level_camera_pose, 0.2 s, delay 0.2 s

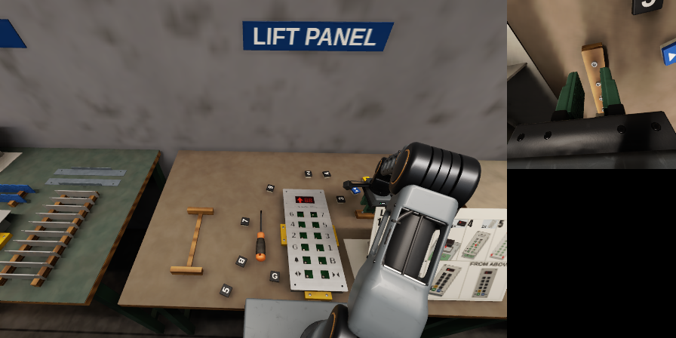R 423 686 476, 0 100 0, 3 0 100, 24. Base. Camera 758, 0 72 70, 100 0 0
R606671369500600500503500600024 B500500500

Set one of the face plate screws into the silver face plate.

R606680370500600500504500600024
